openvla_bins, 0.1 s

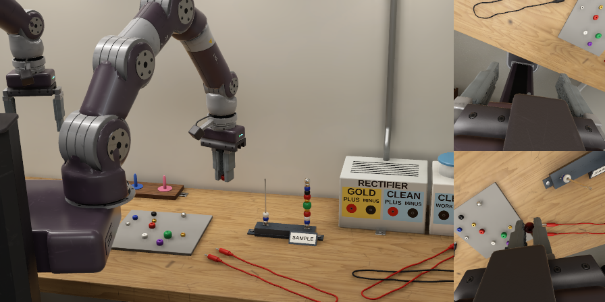R -6 56 1792, 3 93 35, 85 16 -50, 15. L -419 -57 1668, 3 94 34, 100 -2 -2, 94. Base. Camera 823, -3 -94 -34

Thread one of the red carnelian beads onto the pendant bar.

144 123 124 128 136 132 34 128 128 128 128 128 128 255 128 128 128
